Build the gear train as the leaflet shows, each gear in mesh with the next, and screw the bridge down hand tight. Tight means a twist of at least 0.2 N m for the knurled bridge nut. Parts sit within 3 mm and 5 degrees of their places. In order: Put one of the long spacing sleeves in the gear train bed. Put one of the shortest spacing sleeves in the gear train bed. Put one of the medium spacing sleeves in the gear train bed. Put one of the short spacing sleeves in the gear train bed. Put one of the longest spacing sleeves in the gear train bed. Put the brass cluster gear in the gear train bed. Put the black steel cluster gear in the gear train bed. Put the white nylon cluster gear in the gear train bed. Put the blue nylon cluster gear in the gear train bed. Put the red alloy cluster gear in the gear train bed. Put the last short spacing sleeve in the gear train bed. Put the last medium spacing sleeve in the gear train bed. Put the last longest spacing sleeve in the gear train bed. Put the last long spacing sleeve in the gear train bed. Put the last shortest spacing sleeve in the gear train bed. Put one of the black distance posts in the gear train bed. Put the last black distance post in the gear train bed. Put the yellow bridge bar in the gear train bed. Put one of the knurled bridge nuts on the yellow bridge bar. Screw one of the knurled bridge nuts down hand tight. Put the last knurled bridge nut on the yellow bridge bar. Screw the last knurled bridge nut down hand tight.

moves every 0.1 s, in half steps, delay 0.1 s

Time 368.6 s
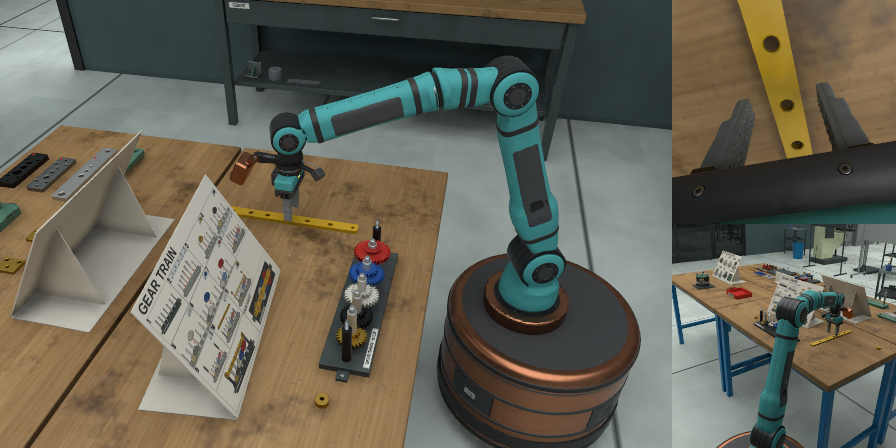C537 R470742575500600500476500403054

R501530501
R501520501
hold
hold
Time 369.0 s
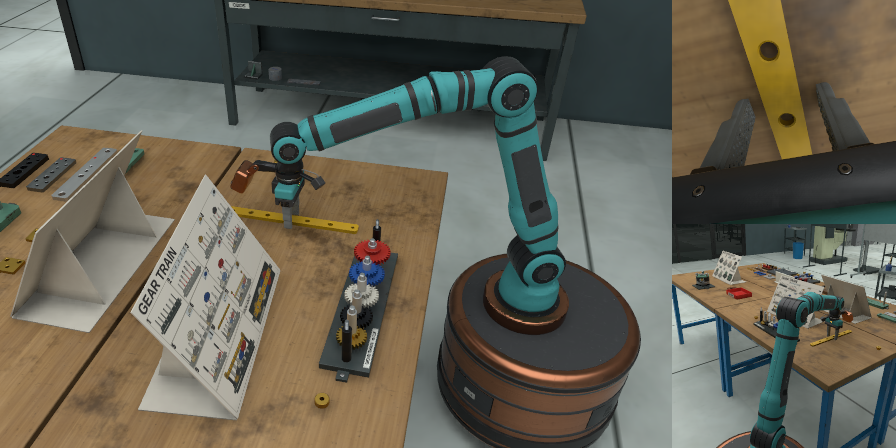C537 R469747575500600500476500403054

R503496500500500500466
hold
hold
hold
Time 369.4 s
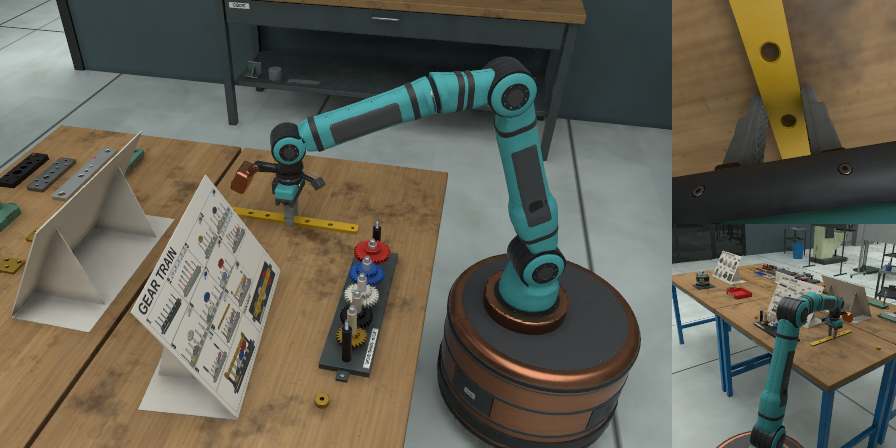C537 R470747575500600500476500403030

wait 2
R508468500
R518438499500496500500
R541404492500482500500
R562392481500466500500
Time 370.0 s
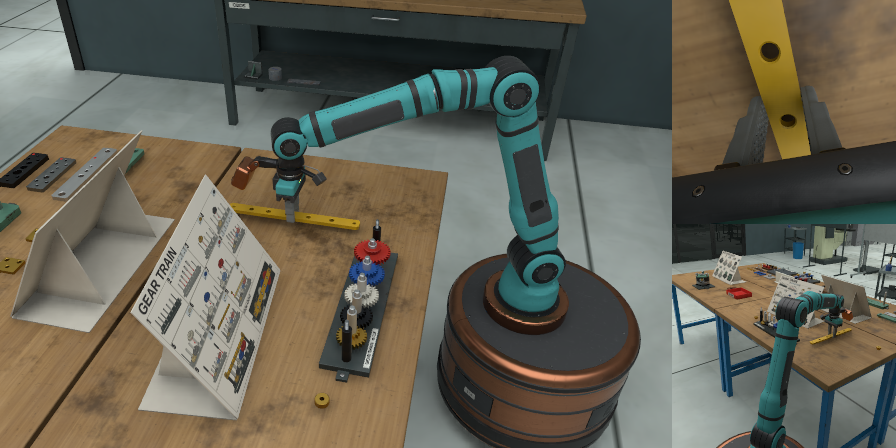C537 R472739574500600500479500402030

R575390463500452500500
R578394449500444500500
R576406432500438500500
R571418421499434499500
